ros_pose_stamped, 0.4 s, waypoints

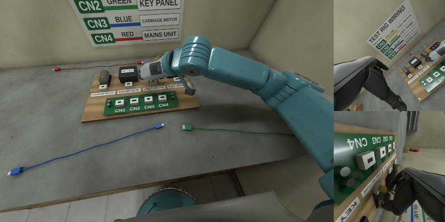R 614 -9 848, 74 0 -67, 0 100 0, 6, tips 18 31 106, 18 63 108, 7 43 70. L 475 216 1105, 0 0 -100, -100 0 0, 72, tips 15 12 123, 15 -106 124, 6 -44 74. Base. Camera 238 -11 1140, 56 -8 -83, -15 -99 0
right_pose: {position: {x: 0.6139, y: -0.0091, z: 0.8480}, orientation: {x: -0.001, y: 0.914, z: -0.001, w: 0.406}}
right_gripper: {position: 0.0064}
right_thumb: {thumb_x: 0.0178, thumb_y: 0.0315, thumb_z: 0.1064}
right_index: {index_x: 0.0179, index_y: 0.0626, index_z: 0.1077}
right_middle: {middle_x: 0.0066, middle_y: 0.0432, middle_z: 0.0701}
left_pose: {position: {x: 0.4754, y: 0.2160, z: 1.1053}, orientation: {x: 0.707, y: -0.707, z: 0.000, w: 0.000}}
left_gripper: {position: 0.0720}
left_thumb: {thumb_x: 0.0151, thumb_y: 0.0123, thumb_z: 0.1230}
left_index: {index_x: 0.0155, index_y: -0.1056, index_z: 0.1238}
left_middle: {middle_x: 0.0062, middle_y: -0.0437, middle_z: 0.0743}
base: {forward: 0.0000, left: 0.0000, turn_left: 0.000}

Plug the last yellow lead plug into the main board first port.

right_pose: {position: {x: 0.5984, y: -0.0118, z: 0.8680}, orientation: {x: -0.001, y: 0.913, z: 0.000, w: 0.407}}
right_gripper: {position: 0.0083}
right_thumb: {thumb_x: 0.0177, thumb_y: 0.0303, thumb_z: 0.1066}
right_index: {index_x: 0.0179, index_y: 0.0636, index_z: 0.1077}
right_middle: {middle_x: 0.0066, middle_y: 0.0432, middle_z: 0.0741}
left_pose: {position: {x: 0.4756, y: 0.2161, z: 1.1050}, orientation: {x: 0.708, y: -0.707, z: 0.000, w: 0.000}}
left_gripper: {position: 0.0716}
left_thumb: {thumb_x: 0.0151, thumb_y: 0.0120, thumb_z: 0.1231}
left_index: {index_x: 0.0155, index_y: -0.1057, index_z: 0.1241}
left_middle: {middle_x: 0.0064, middle_y: -0.0437, middle_z: 0.0750}
base: {forward: 0.0000, left: 0.0001, turn_left: 0.000}
